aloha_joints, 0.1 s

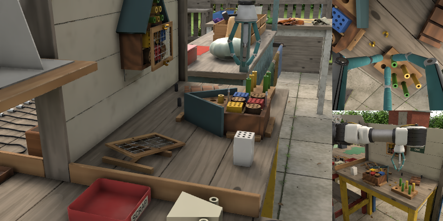R joints 74 100 -76 112 -89 86 -63, 332 -486 1010, 0 0 -100, -26 -97 0, 24, tips 0 -18 199, 16 9 199, -16 9 199. Torso joints 421. Base. Camera 738 820 1310, -9 -94 -34, -99 10 -2
[1.286, 1.747, -1.332, 1.954, -1.553, 1.500, -1.097, 0.14, 0.000, -0.018, 0.199, 0.016, 0.009, 0.199, -0.016, 0.009, 0.199, 0.421, 0.000, 0.000, 0.000]

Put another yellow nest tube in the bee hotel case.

[1.309, 1.901, -1.424, 1.895, -1.531, 1.435, -1.329, 0.14, 0.000, -0.018, 0.199, 0.016, 0.009, 0.199, -0.016, 0.009, 0.199, 0.422, 0.000, 0.000, 0.000]
